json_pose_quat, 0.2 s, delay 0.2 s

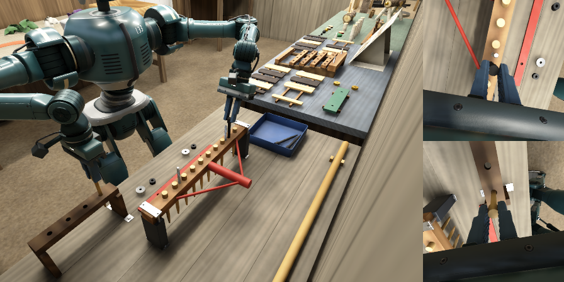R 374 -298 196, 1 0 -100, -99 -17 -1, 14. L 474 132 223, 7 -36 -93, -98 -18 0, 14. Base. Camera 953 -438 702, -56 56 -61, 71 70 -1
{"right": {"position": [0.374, -0.298, 0.196], "rotation": [0.003, -0.765, 0.644, -0.003], "gripper": 0.014}, "left": {"position": [0.474, 0.132, 0.223], "rotation": [0.118, 0.754, -0.631, 0.143], "gripper": 0.014}, "base": [0.000, 0.000, 0.000]}

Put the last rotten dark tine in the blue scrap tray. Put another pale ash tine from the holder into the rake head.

{"right": {"position": [0.374, -0.293, 0.297], "rotation": [0.003, -0.765, 0.644, -0.002], "gripper": 0.000}, "left": {"position": [0.476, 0.135, 0.326], "rotation": [0.118, 0.754, -0.631, 0.142], "gripper": 0.000}}
